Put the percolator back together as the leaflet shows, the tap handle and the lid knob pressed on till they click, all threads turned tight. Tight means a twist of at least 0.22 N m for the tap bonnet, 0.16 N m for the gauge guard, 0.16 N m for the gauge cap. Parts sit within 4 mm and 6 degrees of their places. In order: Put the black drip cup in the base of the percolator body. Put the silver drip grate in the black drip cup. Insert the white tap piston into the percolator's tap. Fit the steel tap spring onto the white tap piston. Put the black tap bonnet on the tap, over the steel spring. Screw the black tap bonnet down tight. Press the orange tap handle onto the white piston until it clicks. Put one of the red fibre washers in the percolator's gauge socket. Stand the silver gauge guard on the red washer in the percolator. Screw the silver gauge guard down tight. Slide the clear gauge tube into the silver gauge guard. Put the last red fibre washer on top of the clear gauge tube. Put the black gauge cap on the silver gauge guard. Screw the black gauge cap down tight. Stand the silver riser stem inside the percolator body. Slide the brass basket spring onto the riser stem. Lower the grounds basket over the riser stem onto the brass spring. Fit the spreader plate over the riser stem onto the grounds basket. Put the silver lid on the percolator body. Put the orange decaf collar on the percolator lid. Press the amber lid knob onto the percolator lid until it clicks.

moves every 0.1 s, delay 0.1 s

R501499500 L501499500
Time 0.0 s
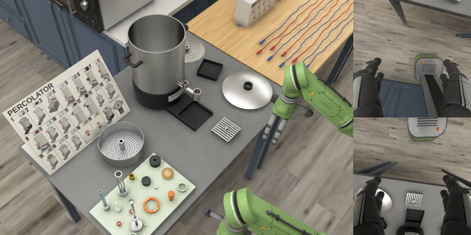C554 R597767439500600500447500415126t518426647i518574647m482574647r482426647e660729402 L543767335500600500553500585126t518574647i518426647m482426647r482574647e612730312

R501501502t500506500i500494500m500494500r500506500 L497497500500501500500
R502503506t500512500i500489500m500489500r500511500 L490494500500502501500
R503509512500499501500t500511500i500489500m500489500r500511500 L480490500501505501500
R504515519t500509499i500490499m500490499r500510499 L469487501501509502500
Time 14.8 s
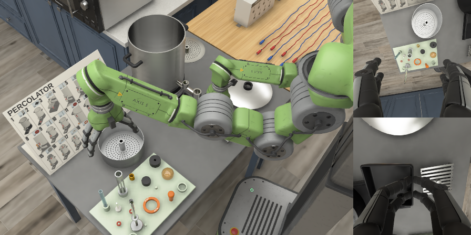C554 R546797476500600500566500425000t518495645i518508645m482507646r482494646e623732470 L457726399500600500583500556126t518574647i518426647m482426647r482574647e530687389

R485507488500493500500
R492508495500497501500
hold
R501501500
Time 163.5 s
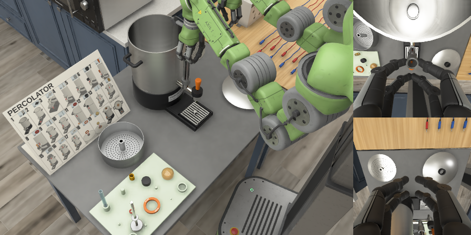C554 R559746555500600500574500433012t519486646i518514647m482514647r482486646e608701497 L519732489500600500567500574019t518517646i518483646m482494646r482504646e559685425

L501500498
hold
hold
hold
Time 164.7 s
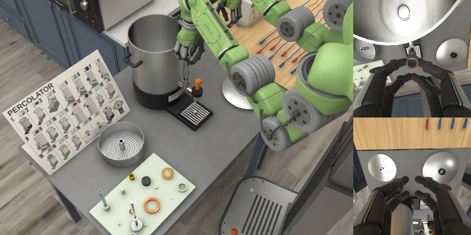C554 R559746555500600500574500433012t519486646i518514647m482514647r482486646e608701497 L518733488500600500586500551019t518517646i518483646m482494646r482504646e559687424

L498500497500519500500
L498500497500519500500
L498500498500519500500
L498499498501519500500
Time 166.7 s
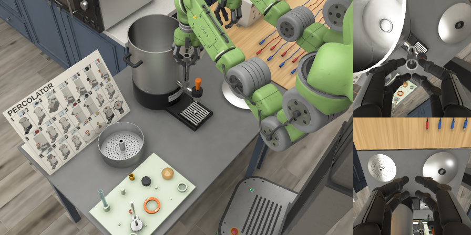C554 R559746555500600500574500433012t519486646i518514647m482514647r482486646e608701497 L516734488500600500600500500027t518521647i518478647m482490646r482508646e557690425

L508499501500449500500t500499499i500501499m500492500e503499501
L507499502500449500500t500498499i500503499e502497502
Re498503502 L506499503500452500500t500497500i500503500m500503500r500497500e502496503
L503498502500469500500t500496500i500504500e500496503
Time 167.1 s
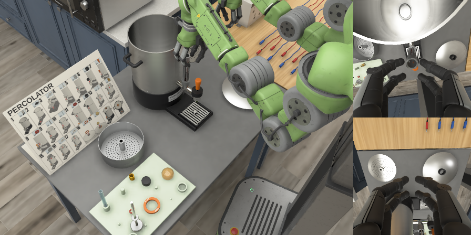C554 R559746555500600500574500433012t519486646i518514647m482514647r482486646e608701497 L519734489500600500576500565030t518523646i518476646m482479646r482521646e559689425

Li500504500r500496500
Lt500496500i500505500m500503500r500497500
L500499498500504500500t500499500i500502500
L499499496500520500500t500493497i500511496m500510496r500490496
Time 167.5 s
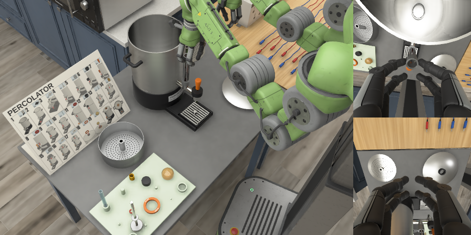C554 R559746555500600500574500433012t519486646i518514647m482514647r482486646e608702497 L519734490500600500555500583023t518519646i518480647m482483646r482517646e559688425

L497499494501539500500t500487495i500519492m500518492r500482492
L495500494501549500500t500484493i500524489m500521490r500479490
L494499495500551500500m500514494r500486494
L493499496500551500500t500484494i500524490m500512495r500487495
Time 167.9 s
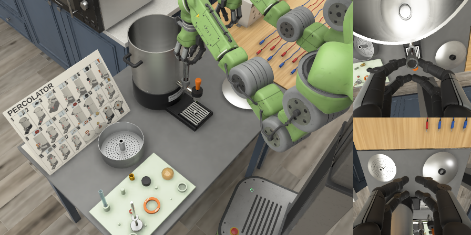C554 R559746555500600500574500433012t519486646i518514647m482514647r482486646e608702497 L518734488501600500586499551019t519517646i518482646m482494642r482506642e558690425

L493499497500548500500t500488496i500519493m500509496r500491496
L496499498501531500500t500496498i500506498m500503498r500497498
L499499498500509501500t500501500i500499500m500500499r500501499
L504499498500482501500i500499500m500499500
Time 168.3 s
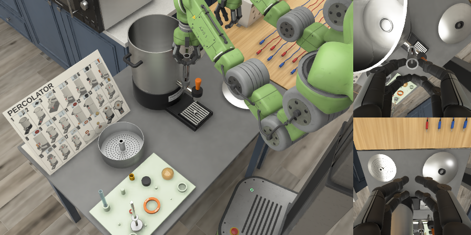C554 R559746555500600500574500433012t519486646i518514647m482514647r482486646e608702497 L515734488501600500600499491020t519518646i518482646m482494642r482506642e556692426

L507499499500461500500t500501500i500498500m500498500r500502500
L508499500500451500500t500502500i500498500m500498500r500502500
L508499501500449500500e503492500
L507499503500449500500e503497501
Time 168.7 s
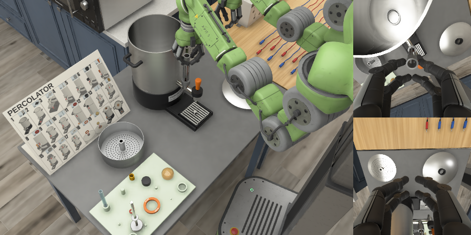C554 R559746555500600500574500433012t519486646i518514647m482514647r482486646e608702497 L517734488500600500594500534025t519520646i518479646m482492642r482508642e558689425

L506500503500452500500t500498500i500502500m500492504r500508504e502498502
L504500502500469500500t500496500i500504500e501498502
Li500504500
Lt500499499i500503499m500501500r500499500
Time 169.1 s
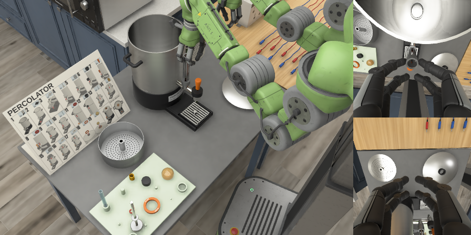C554 R559746555500600500574500433012t519486646i518514647m482514647r482486646e608701497 L519734490500600500557500582023t519519646i518480646m482486645r482514645e559688425

L500499497501504500500t500493497i500513495m500511496r500489496
L498499496501520500500t500486494i500521491m500520491r500480491
L496499494500538500500t500484494i500523490m500520491r500480491
L495499494500549500500t500483493i500523490
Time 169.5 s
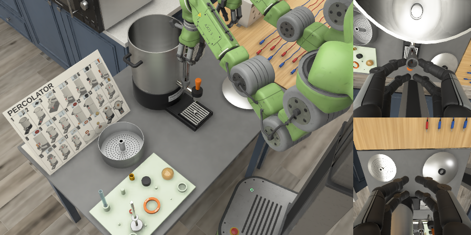C554 R559746555500600500574500433012t519486646i518514647m482514647r482486646e608701497 L519734489500600500564500577020t519518646i518482646m482494642r482506642e559689425

L494499495500552500500i500523490
L493499496500552500500
L493499497500548500500t500488495i500518493m500510495r500490495
Re499501501 L496499498501530500500t500496499i500506499m500504499r500496499e497499501
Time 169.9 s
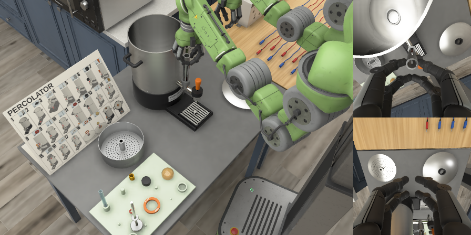C554 R559746555500600500574500433012t519486646i518514647m482514647r482486646e608701497 L516734488501600500599500516019t519517646i518482646m482495642r482505642e557692425

L499499498501509500500t500501500i500499500m500499500r500501500
L504499498500482501500t500501500i500499500m500499500r500501500
L507499499500461500500t500501499i500498499m500498499r500502499
L508499500500450500500t500502500i500498500m500498500r500502500e504493499
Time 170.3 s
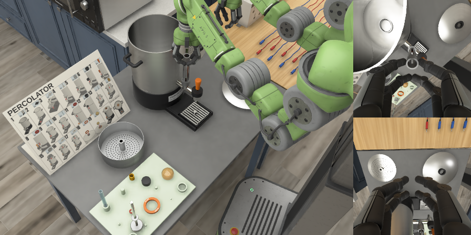C554 R559746555500600500574500433012t519486646i518514647m482514647r482486646e608702497 L516734488500600500600500500023t519519646i518480646m482493643r482507643e557691425

L508499501500449500500t500502500i500498500m500498500r500502500e503498502
L508500503500449500500i500499500
L506499504500452500500i500501500m500493501r500507501e502497503
L504499502500469500500i500500501m500490503r500510503e500500503
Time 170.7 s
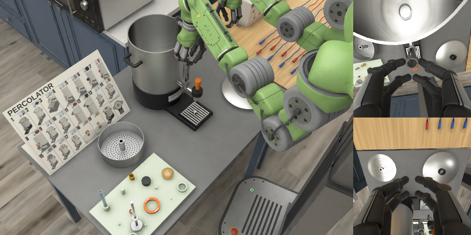C554 R559746555500600500574500433012t519486646i518514647m482514647r482486646e608702497 L519734489500600500576500565027t519521646i518478646m482491643r482509643e559688425

L502499499500488500500t499501501m500490503r500510503
hold
Lm500496501r500504501
Lt500497500i500503500m500501501r500499501
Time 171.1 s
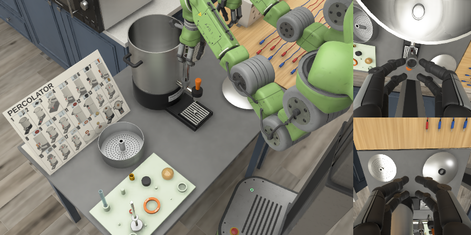C554 R559746555500600500574500433012t519486646i518514647m482514647r482486646e607702497 L519734490500600500555500583028t518522647i518478647m482481646r482519646e559688425

Lt500495500i500506500m500503501r500497501
L500499498t500495500
Lt500497499i500506498m500504499r500496499
L499499498500504500500t500490496i500515494m500513495r500487495
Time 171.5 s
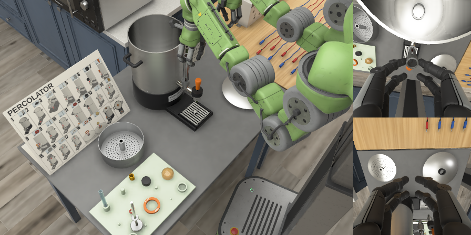C554 R559746555500600500574500433012t519486646i518514647m482514647r482486646e607702497 L519734490500600500555500583022t518519647i518481647m482482647r482518647e559688425

L498499496500521500500t500484493i500523490m500520491r500480491
L496498494500539500500i500523489m500518491r500482491
L494499494501549500500m500510495r500490495
L493499495501551500500t500486494i500521491m500507497r500493497
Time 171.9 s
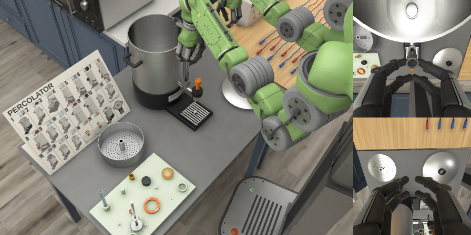C554 R559746555500600500574500433012t519486646i518514647m482514647r482486646e607702497 L518734489500600500576500565019t518518646i518483646m482494642r482506642e558690425

L493498496500551500500i500519491m500506497r500494497
L493498497500548500500t500490496i500515494m500505498r500495498e495502504
L496498499500531500500t500497499i500505498m500502499r500498499e497499502
L499498499501509501500t500501500i500499500m500499500r500501500e499499501
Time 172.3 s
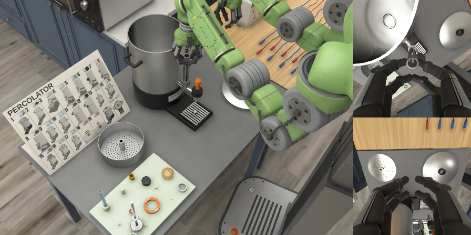C554 R559746555500600500574500433012t519486646i518514647m482514647r482486646e607702497 L515734488501600500600499500019t519518646i518483646m482494642r482506642e556692426

L504498498501482501500t500501500
L507499498500461500500t500501500i500498500m500498500r500502500
L509499500500451500500t500501500i500498500m500498500r500502500
L508500501500449500500t500502500i500498500m500498500r500502500e503494501
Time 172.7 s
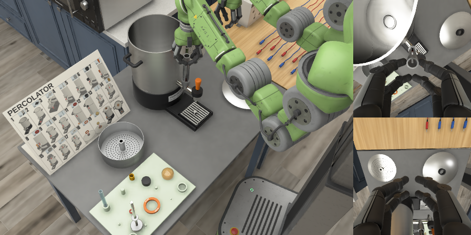C554 R559746555500600500574500433012t519486646i518514647m482514647r482486646e608702497 L516734488500600500599500516024t519520647i518481646m482492642r482508642e557690425

L507500503500448500500m500494501r500506501e502498502
L506500503500452500500t500497500i500503500m500493504r500507504e501500503
L504499502500469500500t500497499i500503499m500495503r500505503e500500503
Lt500492497i500511496m500506499r500494499
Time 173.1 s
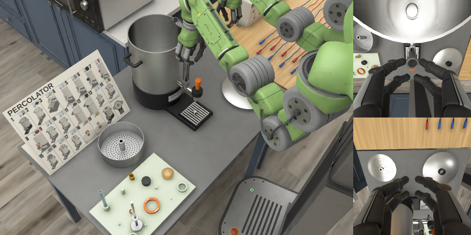C554 R559746555500600500574500433012t519486646i518514647m482514647r482486646e607702497 L519734489500600500564500577026t519521647i518480646m482487644r482513644e559688425

Lt500499500i500501500m500498501r500502501
L500499498501503500500t500493498i500509497m500506498r500494498
L498499496501520500500t500487496i500518494m500512495r500488495
L496499494500539500500t500483493i500524490m500519491r500481491
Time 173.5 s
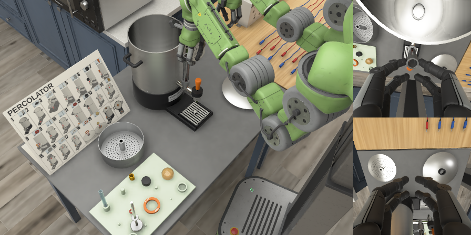C554 R559746555500600500574500433012t519486646i518514647m482514647r482486646e607702497 L519734490500600500557500582021t519519646i518482646m482487645r482513645e559689425

L494499493500550500500
L494499495500551500500t500483493i500523490r500487494
L493499496500552500500i500522491m500511495r500489495
L493499497500548500500t500488496i500516494m500508497r500492497e495502503
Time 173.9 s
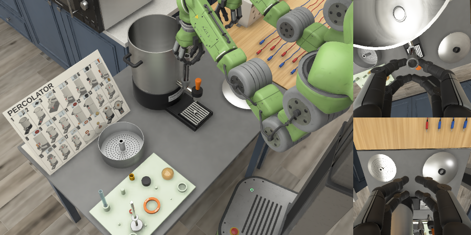C554 R559746555500600500574500433012t519486646i518514647m482514647r482486646e607702497 L517734488500600500594500534018t519518646i518483646m482494642r482505642e557691425

L496499498500531500500t500496499i500506498m500503499r500497499e497499501
L499499498500509500500t500501500i500499500m500500499r500501500
L504499498500482500500t500501500m500499500
L507499498500461500500t500502500i500499500m500498500r500502500
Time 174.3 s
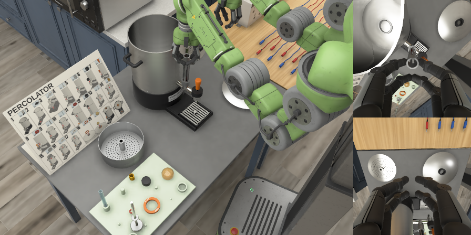C554 R559746555500600500574500433012t519486646i518514647m482514647r482486646e607702497 L515734488501600500600499490021t519519647i518482646m482493643r482507643e556692426

L509500500501450501500t500502500i500498500m500498500r500502500
L508499501500448501500t500503500i500498500m500498500r500502500e504496500
L507499503500449500500t500501500m500497500r500503500e502498503
L506499504500453500500t499496500i500502500m500493504r500507504e500500504
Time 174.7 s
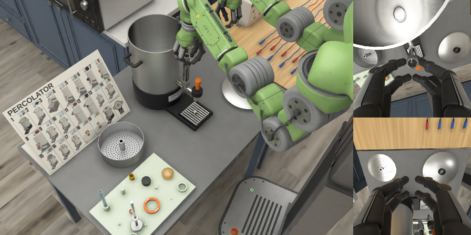C554 R559746555500600500574500433012t519486646i518514647m482514647r482486646e607702497 L518734488500600500586500551026t519522647i518480646m482491643r482509643e558689424

L504500502500469500500t499495500i500504500m500493504r500507504e500500503
Lt500495500i500504500e499501501
Lt500495498i500506498m500505498r500495498
L500499497501504500500t500489495i500515494m500515494r500485494
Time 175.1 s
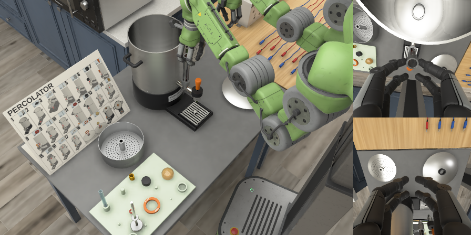C554 R559746555500600500574500433012t519486646i518514647m482514647r482486646e607702497 L519734490500600500556500583022t518519647i518481647m482484646r482516646e559688425

L498499496501520500500t500485494i500521491m500520491r500479491
L496499494500539500500t500486494r500485493
L494499493500549500500t500485494i500520492m500511495r500489495
L493499495500551500500t500487495i500518493m500509496r500491496
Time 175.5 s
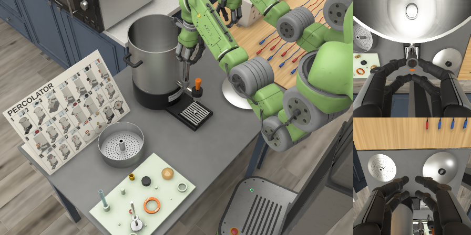C554 R559746555500600500574500433012t519486646i518514647m482514647r482486646e607702497 L518734489500600500576500565019t518518646i518483646m482494642r482505643e558690425

L493499496500551500500t500488495i500516494m500507497r500493497
L493499497500548500500t500491497i500512496m500505498r500495498e495502503
L496499498500531500500t500497499i500504499m500502499r500498499
L499499498500509500500t500501500i500499500m500500499r500500499
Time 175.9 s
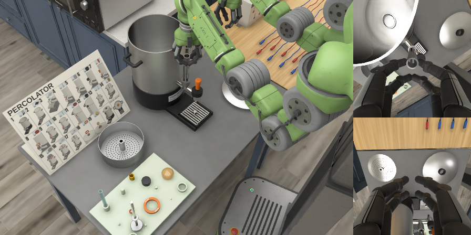C554 R559746555500600500574500433012t519486646i518514647m482514647r482486646e607702497 L515734488500600500600500500019t519518646i518483646m482494643r482506643e557692426

L504499498500482500500t500501500m500499500r500501500
L507499499500461501500t500502500i500499500m500498500r500502500
L508499500500451501500t500502500i500498500m500498500r500502500
L508499501501449500500t500503499i500497499m500497500r500503500e503494500
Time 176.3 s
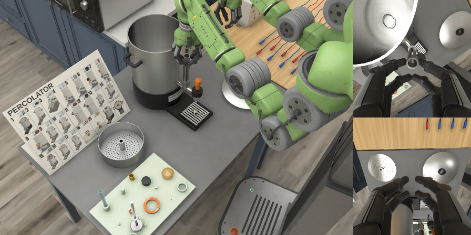C554 R559746555500600500574500433012t519486646i518514647m482514647r482486646e607702497 L516734488500600500599500516023t519520647i518481646m482492643r482507643e557690425

L508499502501449500500e502498501
L506500503500452500500t500501500i500499500m500492502r500508502e501500503
L504499502500469500500t500499501m500491503r500510503
L502500500500487500500i500500501m500491503r500509503
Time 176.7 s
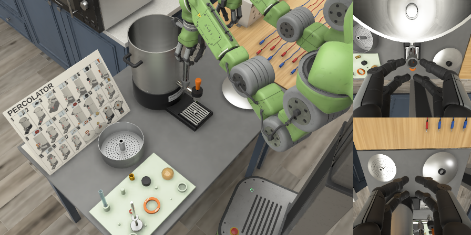C554 R559746555500600500574500433012t519486646i518514647m482514647r482486646e607702497 L519734489500600500564500577029t519523646i518478646m482488643r482511643e559688425

Lm500494502r500506502
Lm500496501r500504501
Lt500497500i500502501m500502501r500498501
Lt500494499i500505500m500504500r500496500
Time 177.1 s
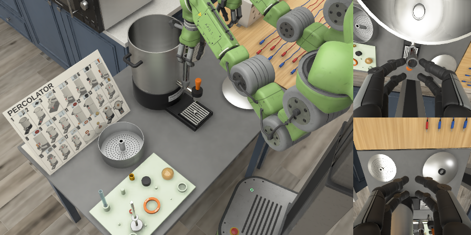C554 R559746555500600500574500433012t519486646i518514647m482514647r482486646e607702497 L519734490500600500555500583028t519522647i518478646m482479646r482521646e559688425

Lt500495500i500505500
L500498499t500496498i500506498m500505498r500495498
L500498498500504500500t500490496i500514495m500513495r500487495
L498499496500521500500t500484493i500522490m500520491r500479491
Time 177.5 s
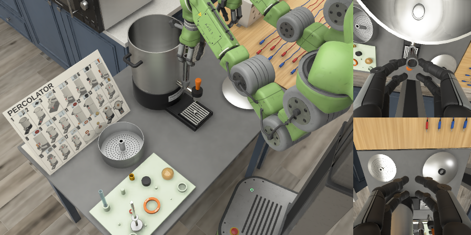C554 R559746555500600500574500433012t519486646i518514647m482514647r482486646e607702497 L519734490500600500555500583021t519518647i518481647m482484646r482516646e559688425

L496499494501539500500t500484493i500523489m500518491r500482491
L494498493501550500500t500482493i500524489m500512494r500487494
L493498494500552500500t500484494i500522491m500510496r500490496
L493498496500552500500i500521491m500509496r500491496
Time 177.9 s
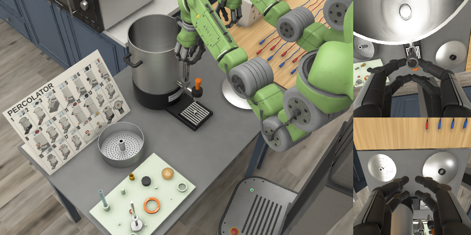C554 R559746555500600500574500433012t519486646i518514647m482514647r482486646e607702497 L518734488500600500586500550018t519517646i518483646m482494642r482505642e558690425

L493498498500548500500t499488495i500516494m500507497r500494497
L495498498501531500500t500496499i500506498m500502499r500498499e496501503
Re499500501 L499498498501509501500t500501500i500499500m500500499r500500499e499496500
L504499498500482501500t500501500m500499500r500501500
